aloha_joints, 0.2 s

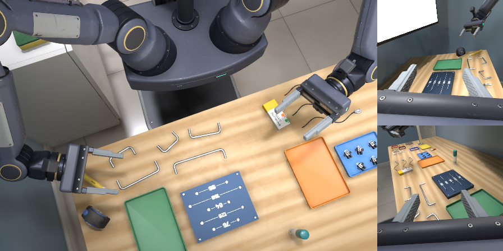R joints 58 27 18 101 43 76 46, 420 -305 896, 33 88 -33, 93 -36 -1, 77. L joints 22 20 -2 121 74 72 15, 426 140 956, 36 -92 -11, -89 -31 -32, 86. Torso joints 405. Camera 558 -161 1662, -26 8 -96, 27 96 0
[0.391, 0.348, -0.038, 2.118, 1.287, 1.251, 0.253, 0.78, 1.007, 0.467, 0.307, 1.764, 0.755, 1.329, 0.805, 0.70, 0.405]

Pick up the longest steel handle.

[0.363, 0.373, -0.016, 2.128, 1.267, 1.208, 0.092, 0.73, 0.903, 0.482, 0.311, 1.817, 0.664, 1.222, 0.798, 0.66, 0.405]
